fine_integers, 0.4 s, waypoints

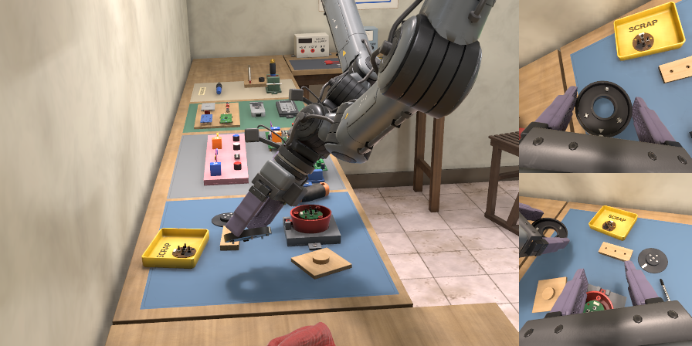R 318 -164 125, 69 34 -64, 44 -90 0, 56. L 397 10 95, 62 8 -78, -41 -82 -41, 82. Base. Camera 425 1007 544, -5 -94 -33, -100 7 -4
31788,-16386,12528,-26142,-6016,-12232,5639,39729,968,9520,-26208,7867,-8785,8165,0,0,0

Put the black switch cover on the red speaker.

31799,-16388,12532,-26149,-6021,-12229,5639,29937,2687,10156,-28205,2711,-11895,7992,-9,-5,0
